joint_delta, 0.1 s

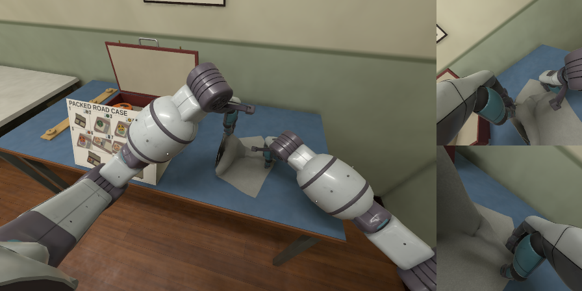R joints 60 33 -56 104 20 -77 53, 724 -76 21, 2 -1 -100, 100 4 1, 36, tips 21 22 153, 30 79 155, 6 79 154. L joints 60 29 -34 126 27 -106 44, 642 99 240, 2 0 -100, -100 7 -2, 0, tips 24 -48 153, 31 -59 154, 11 -62 155. Torso joints 494. Base. Head 15 48. Camera 182 20 660, 65 17 -74, 25 -97 0

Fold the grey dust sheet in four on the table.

R497500498499491506503488t501508500i500495500m500495500 L501500500499500500500500t502465484i497523488m496514493 B500500500
